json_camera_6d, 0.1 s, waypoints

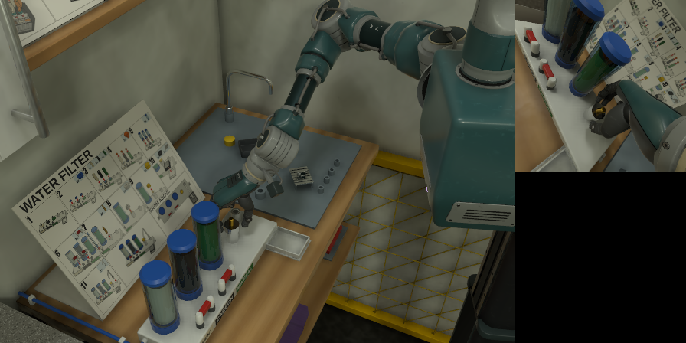R -57 118 1239, 2 77 64, -99 10 -8, 41, tips 15 19 125, 24 75 125, 6 75 125, -10 40 65, -21 39 60. Base. Camera 962, -2 -77 -64
{"arm": {"position": [-0.057, 0.118, 1.239], "rotation": [0.127, 0.634, -0.763, -0.992, 0.096, -0.085], "gripper": 0.041, "thumb": [0.015, 0.019, 0.125], "index": [0.024, 0.075, 0.125], "middle": [0.006, 0.075, 0.125], "ring": [-0.010, 0.040, 0.065], "little": [-0.021, 0.039, 0.060]}, "base": [0.000, 0.000, 0.000]}

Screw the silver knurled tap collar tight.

{"arm": {"position": [-0.058, 0.118, 1.239], "rotation": [0.220, 0.616, -0.757, -0.975, 0.150, -0.162], "gripper": 0.041, "thumb": [0.015, 0.019, 0.125], "index": [0.024, 0.075, 0.125], "middle": [0.006, 0.075, 0.125], "ring": [-0.010, 0.040, 0.066], "little": [-0.021, 0.039, 0.059]}, "base": [0.000, 0.000, 0.000]}
